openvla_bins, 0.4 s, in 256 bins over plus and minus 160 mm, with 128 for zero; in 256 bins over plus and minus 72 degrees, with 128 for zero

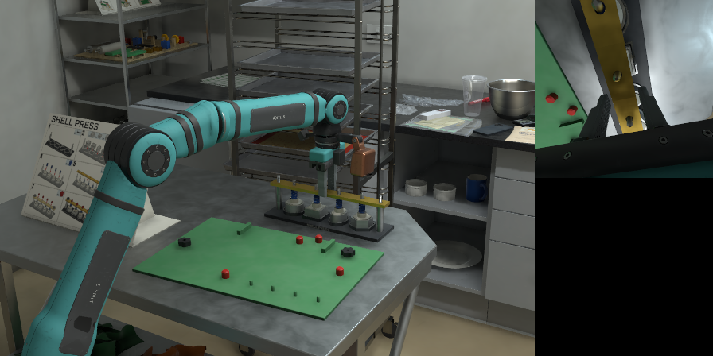R 157 29 1931, 3 94 35, 55 -31 78, 40. Camera 799, -3 -94 -35

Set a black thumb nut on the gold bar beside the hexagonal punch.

130 110 105 127 121 126 92
